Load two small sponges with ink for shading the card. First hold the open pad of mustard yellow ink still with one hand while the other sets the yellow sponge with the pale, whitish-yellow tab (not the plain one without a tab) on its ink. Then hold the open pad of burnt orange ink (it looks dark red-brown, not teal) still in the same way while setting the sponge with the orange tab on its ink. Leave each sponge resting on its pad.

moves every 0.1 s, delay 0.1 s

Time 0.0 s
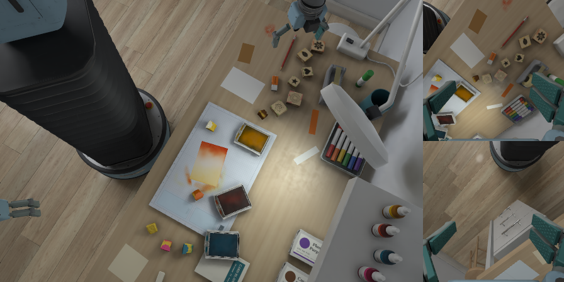C573 R358729263500600500596500528120e341687318 L561699389500600500596500529120e502641399

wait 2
L502500499502498498500
L506500498506495495500
L510501497509492491500
L513501493510489487500
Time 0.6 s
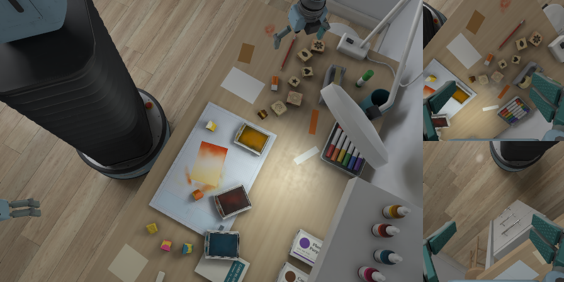C573 R358729263500600500596500529120e341687318 L564700388506599508593491535120e502643399

L514502488510488483500
L513502481508487479500
L510503473505487475500
L503505464499488472500
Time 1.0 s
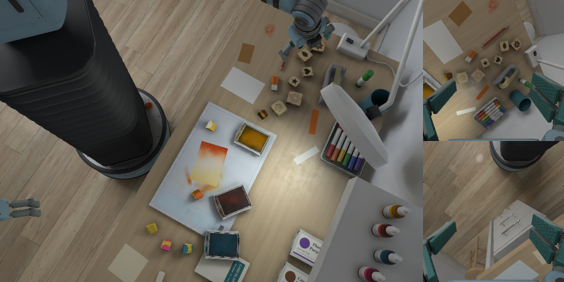C573 R358729263500600500596500529120e341687318 L569700381532592524578461548120e500648400

L495508456492490472500
L483512451484493475500
L471514448478495479500
L459516448473497485500
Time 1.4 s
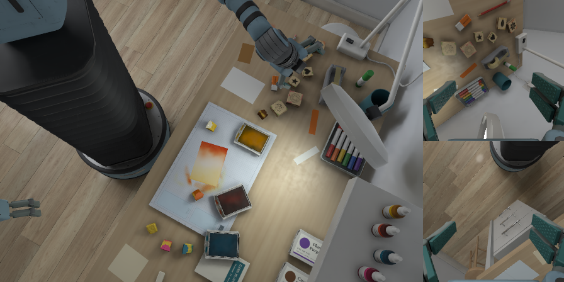C573 R358729263500600500596500529120e341687318 L560705359564576511551447568120e497655405

L450516450470498491500
L444515456469500497500
L442512464470501502500
L444509471473501505500
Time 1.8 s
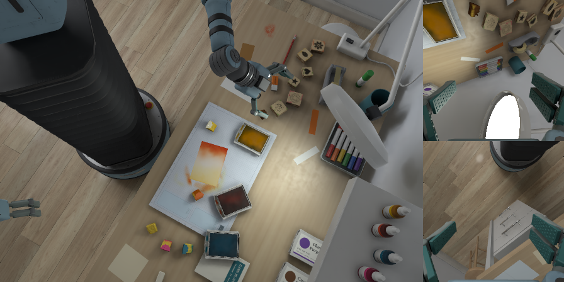C573 R358729263500600500596500529120e341687318 L538710342568571481547477585120e494660412

L452506479478500507500
L463504485483500507500
L476502491489501506500
L489501496495501504500
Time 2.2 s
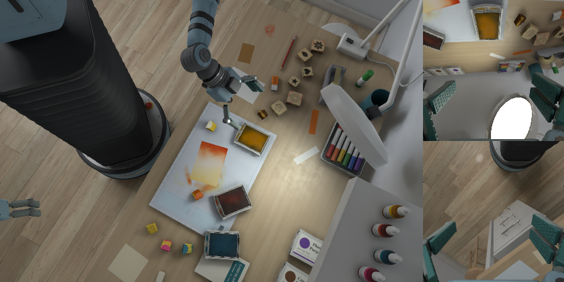C573 R358729263500600500596500529120e341687318 L525711337563570467548498588120e492661415

hold
hold
L501500500
hold
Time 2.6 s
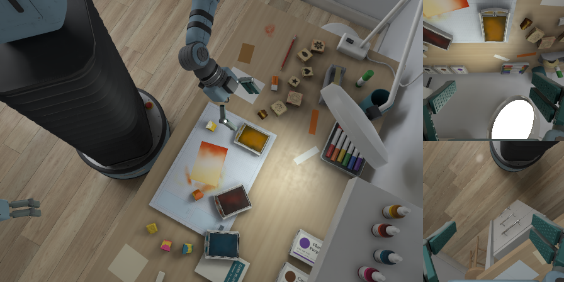C573 R358729263500600500596500529120e341687318 L524711337562571466548500588120e493660416

R499502500 L500502500
R500507500e500508500 L500507500e500508500
R500514500e500515500 L500514500e501515500
R500521501e500522500 L500521500e500522500
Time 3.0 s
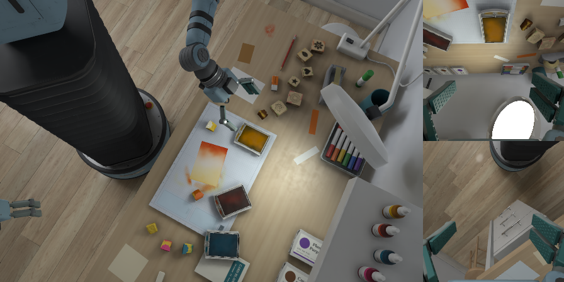C573 R358732263500600500596500529120e341690318 L524714337562571466548500588120e492663416

R500526500e500523501 L500526500e497528500
R500526500e500523501 L500526500e497528500
R500523500e500522500 L500523500e499524500
R500520500e500521500 L500520500e500521500
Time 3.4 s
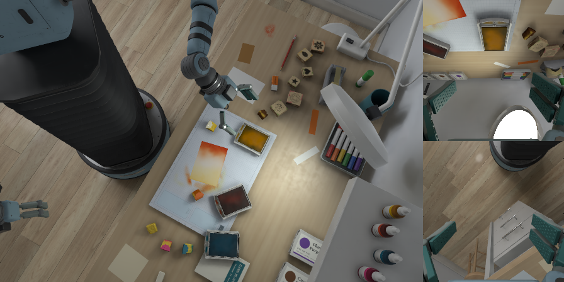C573 R358744263500600500596500529120e341699319 L524726337562571466548500588120e491674416

R500520500e500521500 L500520500e500522500
R500521500e500521500 L500520500e500522500
R500520500e500522500 L500520500e501520500
R500521500e500522500 L500521500e500521500
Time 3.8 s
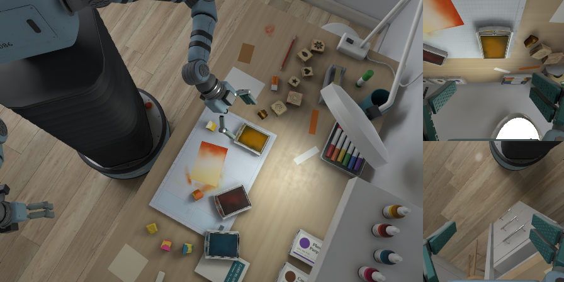C573 R358752263500600500596500529120e341708319 L524735337562571466548500588120e491683416

R500520500e500521500 L499521500e500521500
R499522500e500522500 L500521500e500522500
R499520500e500521500 L500519500e501519500
R500520500e500521500 L500520500e500520500
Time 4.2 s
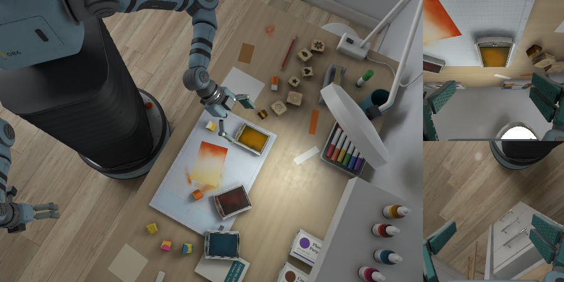C573 R358761263500600500596500529120e341717319 L524743337562571466548500588120e491692416

R500519500e500521500 L499520500e501520500
R500515500e500521499 L500516500e504514499
R500510500e500515499 L500509501e505507499
L500503500
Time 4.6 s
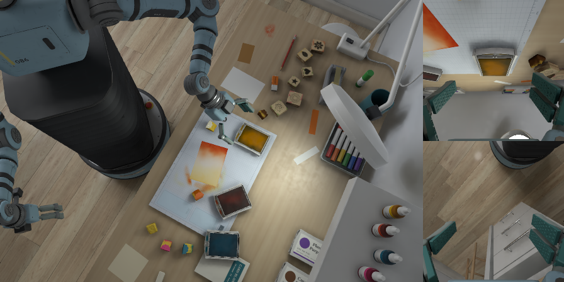C573 R358767263500600500596500529120e341725318 L524749337562571466548500588120e493697416

R500500500
hold
hold
hold
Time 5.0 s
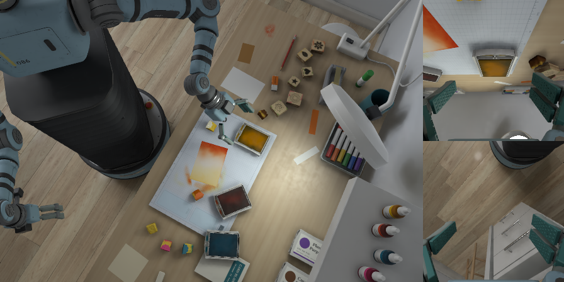C573 R358766263500600500596500529120e341725318 L524749337562571466548500588120e493697416

L507506497500500500492
L513512494
L518517492
L519518492
L517518493
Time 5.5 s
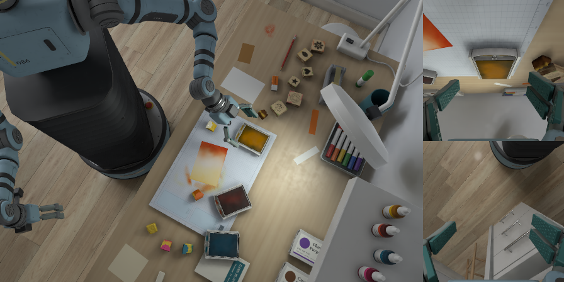C573 R358766263500600500596500529120e341725318 L530754334562571466548500588112e488706413

L513516494500500499500
L509513495
L506509496
L503505498
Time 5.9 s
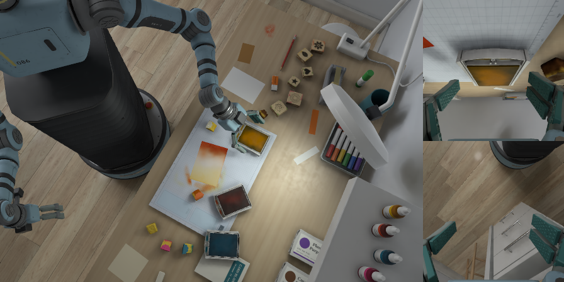C573 R358766263500600500596500529120e341725318 L535760332562571466548500588112e485713409

hold
hold
L500500500500500500465
hold
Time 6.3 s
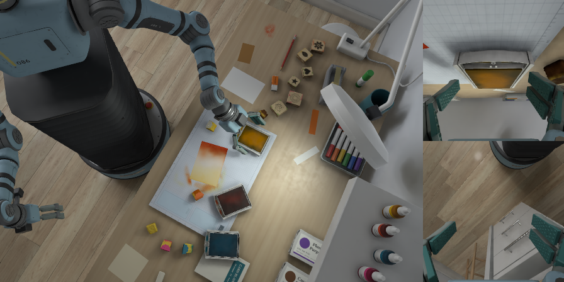C573 R358766263500600500596500529120e341725318 L535761331562571466548500588112e485713409

hold
hold
hold
hold
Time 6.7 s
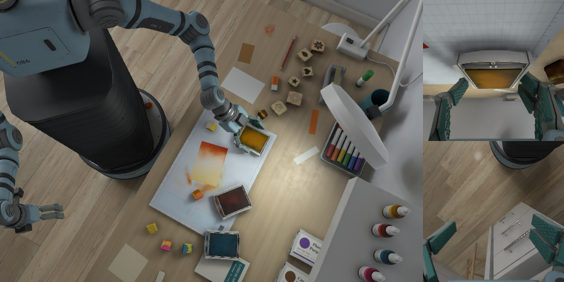C573 R358766263500600500596500529120e341725318 L535761331562571466548500588088e484713409

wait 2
R503496497499500500500 L500490500
R506491494498500499500 L498480499
R510486491497500499500 L489472491500504500500
R513482488495500498500 L479470481500509500500
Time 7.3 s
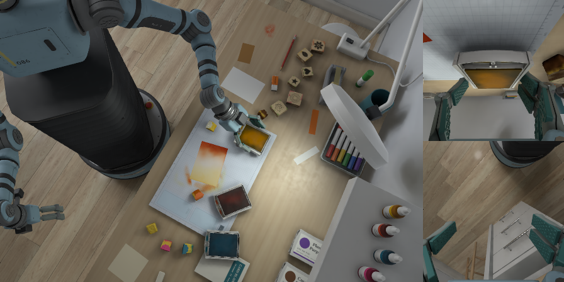C573 R360763261501600498596500529120e343723317 L534754330562571465550500587087e488709409

R518479485494498497500 L468479471500514500500
R522477484493495495500 L460491464500517500500
R524481486492493494500 L456498461499519500500
R522487489492492493500 L455500461499519501500
